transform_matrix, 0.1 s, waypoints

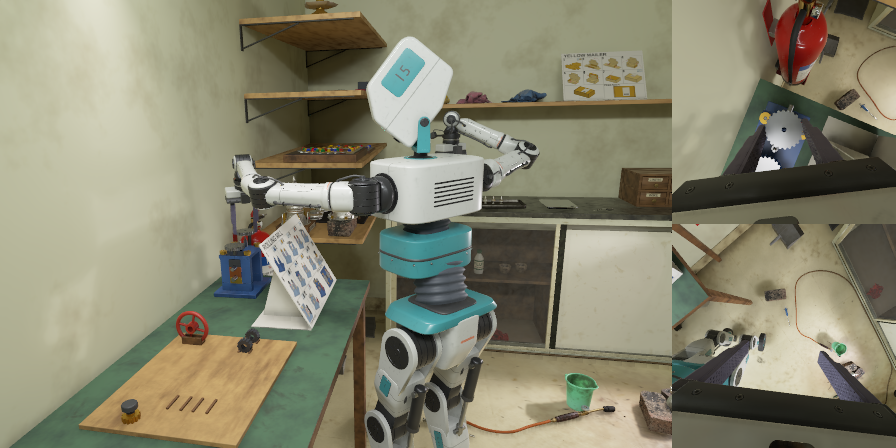R 300 -400 339, 0 0 -100, 0 -100 0, 128. L 647 330 217, 19 -5 -98, -27 -96 0, 66. Base. Camera -958 1050 659, 79 -56 -24, -58 -81 -2
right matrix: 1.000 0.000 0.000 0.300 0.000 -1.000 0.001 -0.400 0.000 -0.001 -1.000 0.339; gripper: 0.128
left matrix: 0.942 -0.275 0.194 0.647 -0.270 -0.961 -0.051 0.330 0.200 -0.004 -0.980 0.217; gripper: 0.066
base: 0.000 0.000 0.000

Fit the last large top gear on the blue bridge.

right matrix: 1.000 0.000 0.000 0.301 0.000 -1.000 0.001 -0.400 0.000 -0.001 -1.000 0.339
left matrix: 0.942 -0.272 0.196 0.646 -0.267 -0.962 -0.053 0.331 0.203 -0.002 -0.979 0.214; gripper: 0.056
